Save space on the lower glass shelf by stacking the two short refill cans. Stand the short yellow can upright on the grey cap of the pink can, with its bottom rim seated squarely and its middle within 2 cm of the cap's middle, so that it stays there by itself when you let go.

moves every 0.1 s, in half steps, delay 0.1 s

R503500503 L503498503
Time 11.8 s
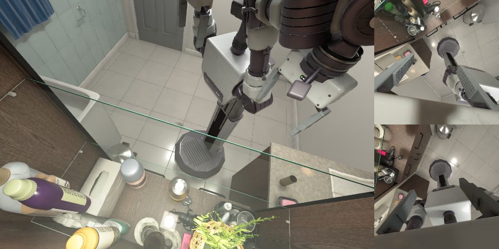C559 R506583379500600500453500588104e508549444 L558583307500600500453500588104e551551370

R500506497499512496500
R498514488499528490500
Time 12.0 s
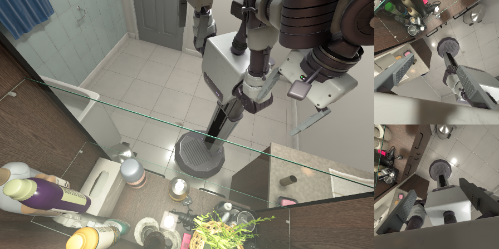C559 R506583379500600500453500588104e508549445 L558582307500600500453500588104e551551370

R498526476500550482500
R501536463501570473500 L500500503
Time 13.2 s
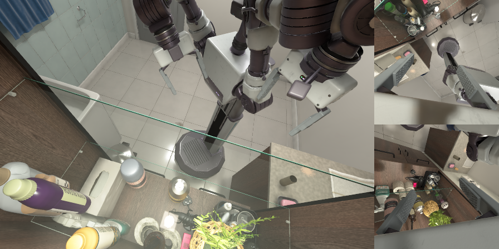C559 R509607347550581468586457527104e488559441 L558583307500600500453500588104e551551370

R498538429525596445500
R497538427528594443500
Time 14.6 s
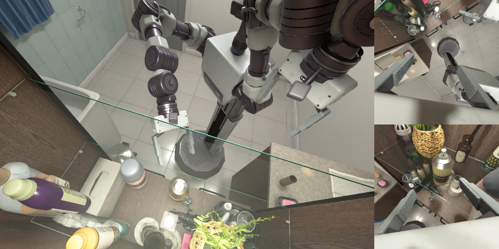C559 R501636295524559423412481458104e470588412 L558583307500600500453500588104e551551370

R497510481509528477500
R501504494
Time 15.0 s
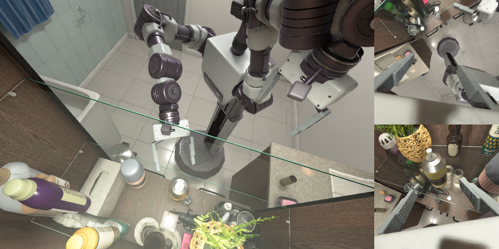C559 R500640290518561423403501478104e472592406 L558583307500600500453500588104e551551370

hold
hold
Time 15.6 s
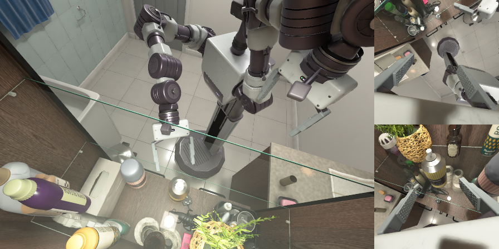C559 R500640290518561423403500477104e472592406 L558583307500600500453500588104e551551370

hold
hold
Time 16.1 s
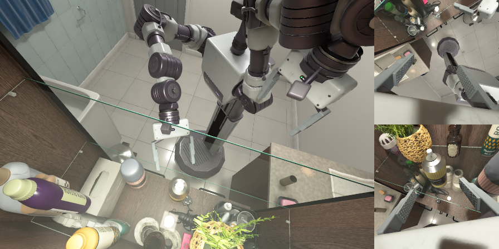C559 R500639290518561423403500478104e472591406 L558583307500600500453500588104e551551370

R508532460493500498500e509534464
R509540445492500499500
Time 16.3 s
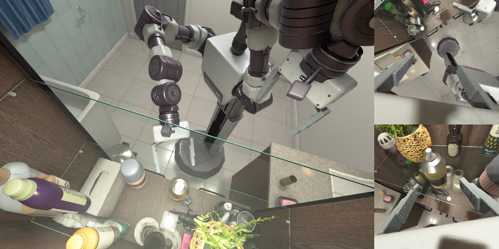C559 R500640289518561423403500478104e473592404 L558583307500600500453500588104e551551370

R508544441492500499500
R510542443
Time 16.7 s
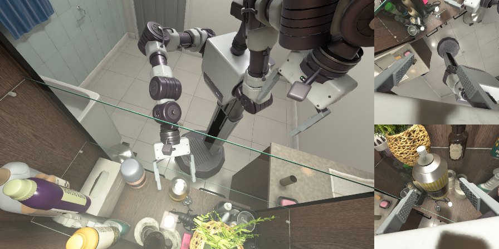C559 R502650276519557420403500477104e476601395 L558583306500600500453500588104e551551370

R508518475
R504512486
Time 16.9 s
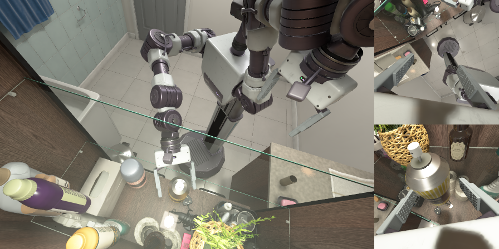C559 R503653271519557420403500477104e479605391 L558583306500600500453500588104e551551370

R502504496
R501500502
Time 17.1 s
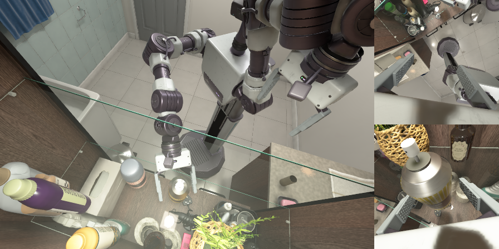C559 R503655269519556419403500477104e480607390 L558583307500600500453500588104e551551370

hold
hold
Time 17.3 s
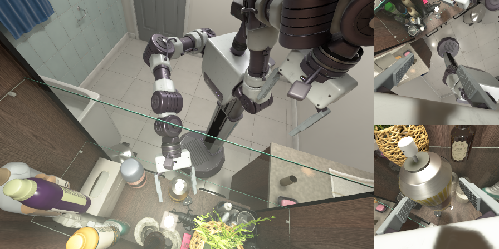C559 R503655269519556419403500477104e480607389 L558583307500600500453500588104e551551370

hold
R501498504500500500460
R501498504500500500460
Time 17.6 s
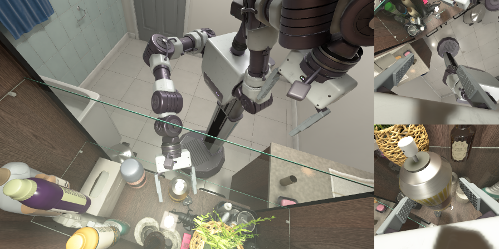C559 R503655269519556419403500477104e480607389 L558583307500600500453500588104e551551370

R501498504500500500460
R501498504500500500460
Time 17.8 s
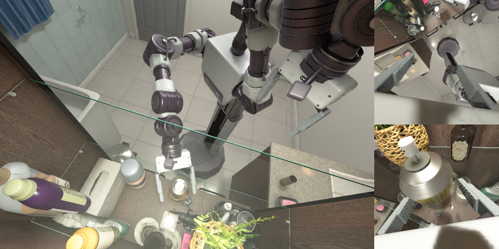C559 R503655269519556419403500477094e480607389 L558583307500600500453500588104e551551370

R501498504500500500467
hold
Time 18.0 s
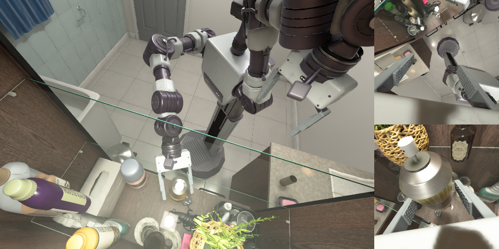C559 R503655269519556419403500477081e480607389 L558583307500600500453500588104e551551370

hold
hold
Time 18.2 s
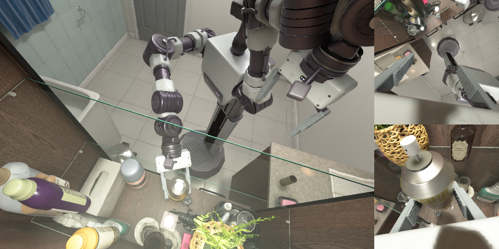C559 R503655269519556419403500477065e480607389 L558583307500600500453500588104e551551370

hold
hold
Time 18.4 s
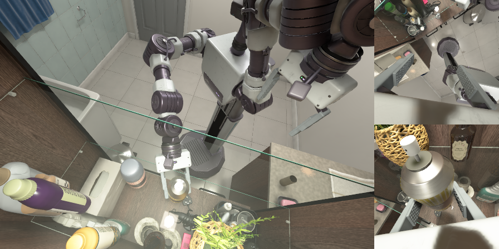C559 R503655269519556419403500477065e480607389 L558583307500600500453500588104e551551370

R501490504
R501474504
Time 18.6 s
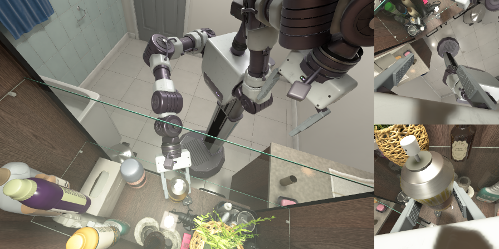C559 R503655269519556419403500477064e480607389 L558583307500600500453500588104e551551370

R501452504
R501430504e518460503
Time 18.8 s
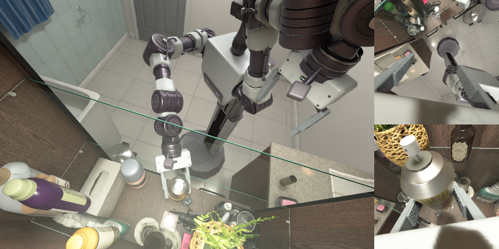C559 R503653269519556420403500477064e480606389 L558583307500600500453500588104e551551370

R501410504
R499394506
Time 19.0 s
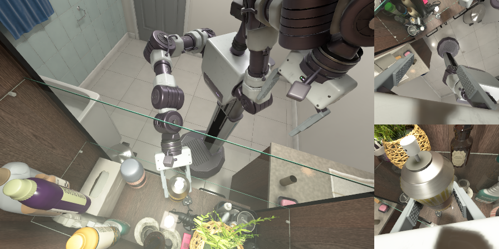C559 R503647269519556420403500477064e482602390 L558583307500600500453500588104e551551370

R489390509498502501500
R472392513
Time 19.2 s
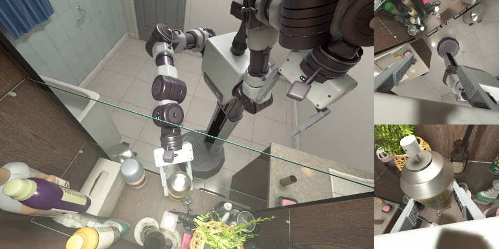C559 R503637269519556420403500477064e484597391 L558583307500600500453500588104e551551370

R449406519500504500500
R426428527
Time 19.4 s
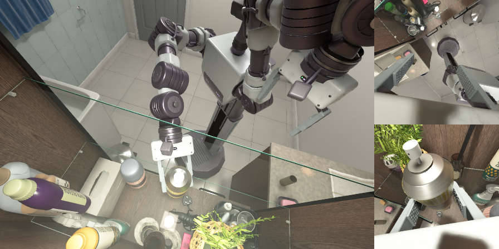C559 R501626270518556419402499478064e487592392 L558583307500600500453500588104e551551370

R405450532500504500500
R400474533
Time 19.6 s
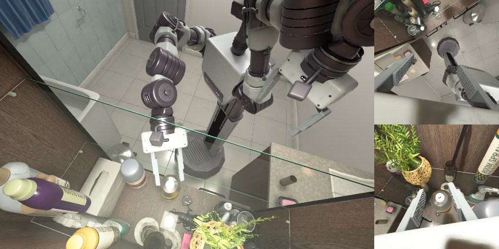C559 R494618272517556419402500479053e487589394 L558583307500600500453500588104e551551370

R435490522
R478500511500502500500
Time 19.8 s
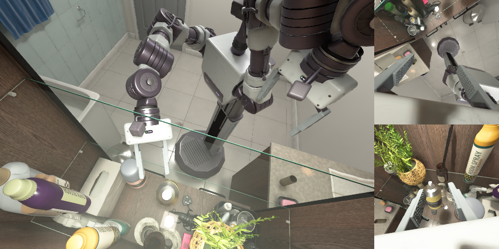C559 R484615275516556419402500480053e485589396 L558583307500600500453500588104e551551370

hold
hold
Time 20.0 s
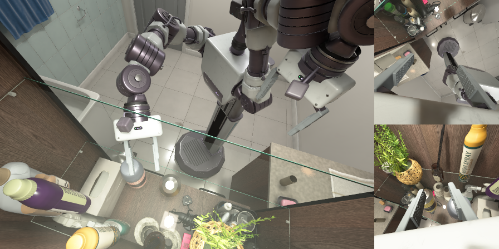C559 R480615276516556419402500480053e484589396 L557583307500600500453500588104e551551370

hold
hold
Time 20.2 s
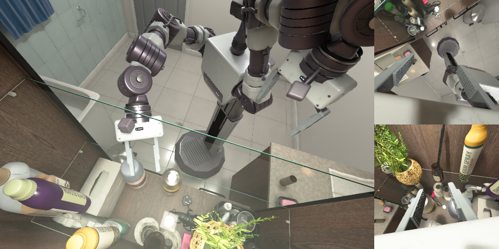C559 R481615276516556419402500481053e484589396 L558583307500600500453500588104e551551370

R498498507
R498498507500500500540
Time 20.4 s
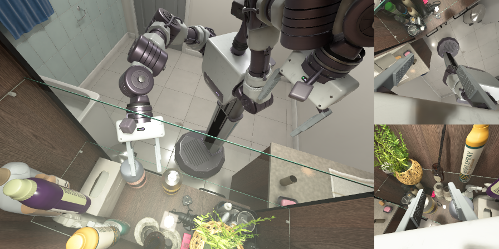C559 R481615276516556419402500481053e484589396 L559583307500600500453500588104e551551370

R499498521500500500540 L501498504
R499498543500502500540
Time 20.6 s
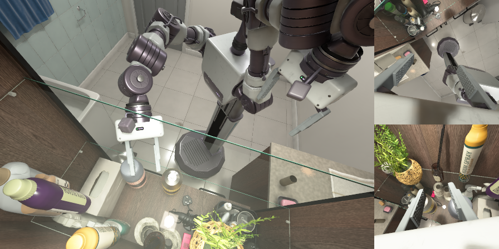C559 R481615276516556419402500481054e484589397 L558583307500600500453500588104e551551370

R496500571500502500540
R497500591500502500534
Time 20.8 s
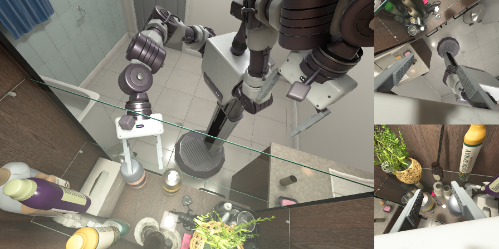C559 R480616279515557419402500482070e480588400 L558583306500600500453500588104e551551370

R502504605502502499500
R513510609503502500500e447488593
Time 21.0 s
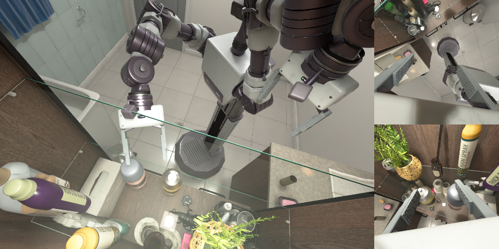C559 R480616287514556419402500482088e474586409 L558583306500600500453500588104e551551370

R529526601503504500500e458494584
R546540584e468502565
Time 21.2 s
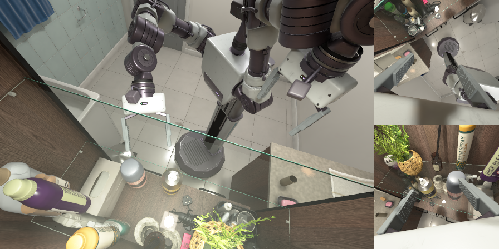C559 R480616295514557419401500483102e468585419 L558583307500600500453500588104e551551370

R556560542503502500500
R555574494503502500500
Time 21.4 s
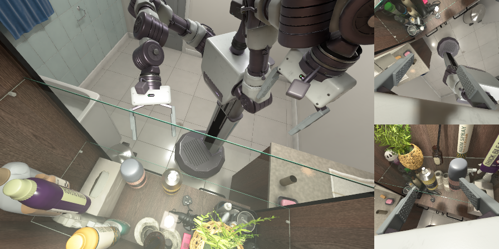C559 R484620307512557419401500485104e465585426 L558582307500600500453500588104e551551370

R547582450503504500500
R534580428
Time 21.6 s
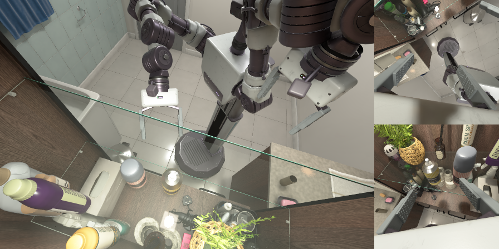C559 R490627308511558419401499486104e464587425 L558582308500600500453500588104e551551370

R524572420502502499500e523542416
R520568418e527544417
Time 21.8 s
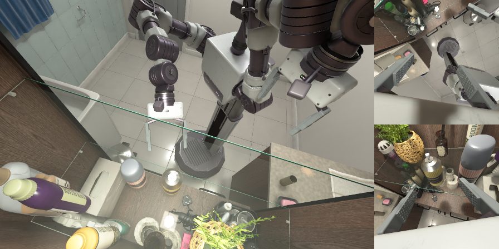C559 R493634302510558419401499487104e465591417 L558582307500600500453500588104e551551370

R517560426e530544423
R513552434e529544432
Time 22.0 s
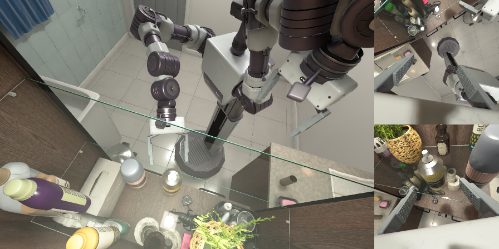C559 R495641294510559420401500488104e468595408 L558583306500600500453500588104e551551370

R509540445
R507534452
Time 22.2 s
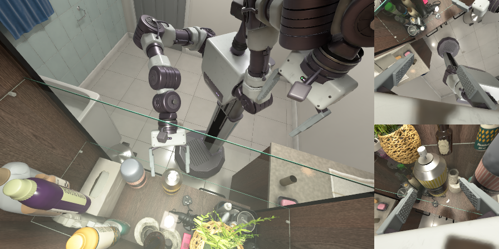C559 R496649284510559420401500487104e471599402 L558583307500600500453500588104e551551370

R505524465
R504518476
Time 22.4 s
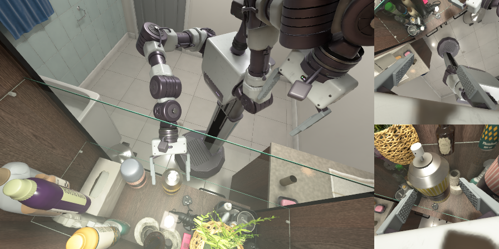C559 R497652280510559420401500487104e474603397 L558583307500600500453500588104e551551370

R501508489
hold
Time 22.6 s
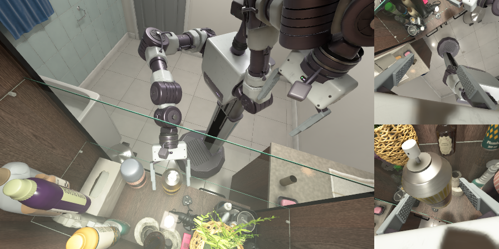C559 R497655276510559420401500487104e475605394 L558583307500600500453500588104e551551370

hold
hold
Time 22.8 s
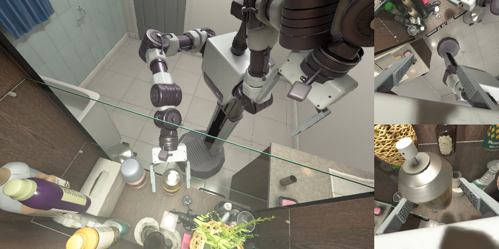C559 R497655275510559420401500487104e476605394 L558583307500600500453500588104e551551370

hold
R501498504500500500460
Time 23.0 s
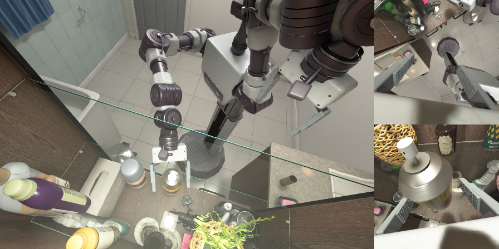C559 R497655275510559420401500487104e475605394 L558583307500600500453500588104e551551370

R503498503500500500460
R501498504500500500460
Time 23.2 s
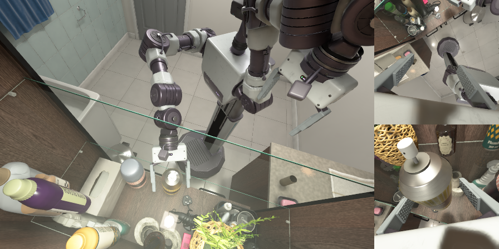C559 R497655275510559420401500487103e475605394 L558583307500600500453500588104e551551370

R501498504500500500460
R501498504500500500465
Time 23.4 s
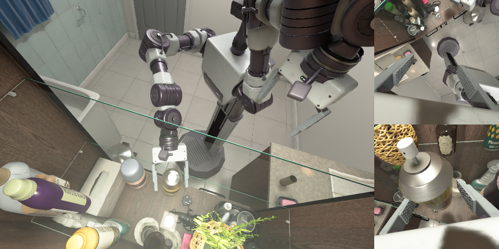C559 R498655275510559420401500487087e476605394 L558583307500600500453500588104e551551370

hold
hold
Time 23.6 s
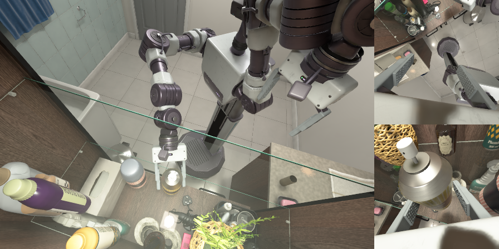C559 R497655275510559420401500487074e475605394 L558583307500600500453500588104e551551370

hold
hold
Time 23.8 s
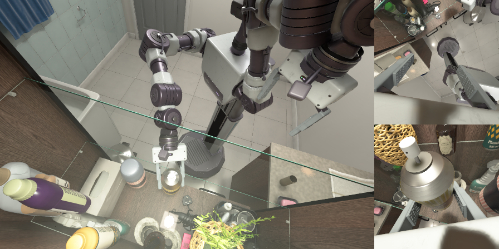C559 R498655275510559420401500487065e476605394 L558583307500600500453500588104e551551370

hold
R501492504
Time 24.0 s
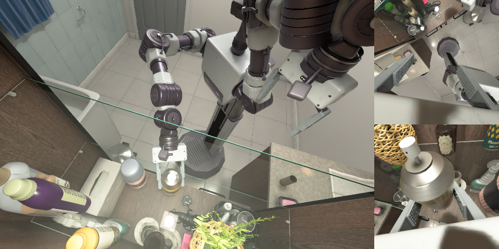C559 R498655275510559420401500487065e476605394 L558583307500600500453500588104e551551370

R501478504
R500458503
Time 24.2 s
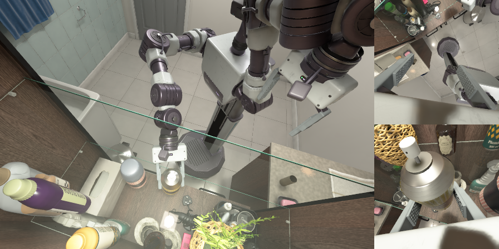C559 R498655275510559420401500487065e476605394 L558583307500600500453500588104e551551370

R501438504
R501420504e522456505
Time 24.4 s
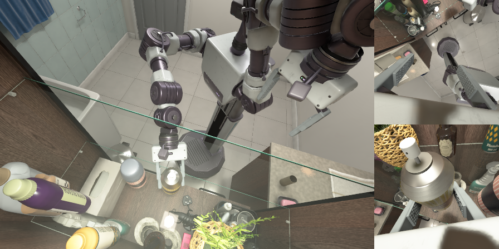C559 R497652275510559420401500487065e476603394 L558583307500600500453500588104e551551370

R502404506e529446504
R501392504e535446505
